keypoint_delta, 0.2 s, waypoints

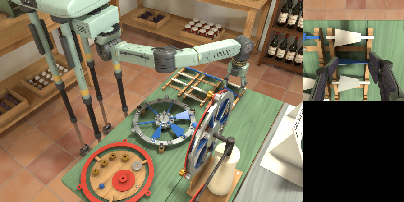R 380 850 975, 1 100 0, 80 0 -60, 71. Base. Camera 907, -3 69 72, 100 5 0

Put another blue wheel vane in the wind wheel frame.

R494503490495500503503500498 B500500500
